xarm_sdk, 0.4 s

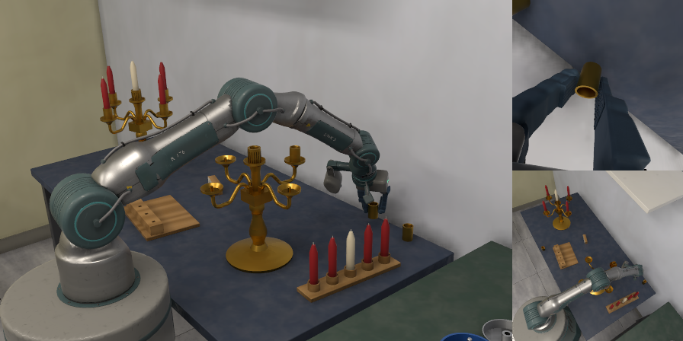R 837 -55 57, 41 23 -88, -50 86 -1, 28. Base. Camera -385 -1073 841, 58 72 -39, 77 -64 -5
arm.set_servo_cartesian([837.4, -54.9, 56.7, -179.6, 28.1, -149.7])
arm.set_gripper_position(263)
base.move(0.0, 0.0, 0.0)

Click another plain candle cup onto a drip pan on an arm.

arm.set_servo_cartesian([788.9, -103.2, 108.6, -179.5, 28.2, -149.6])
arm.set_gripper_position(8)
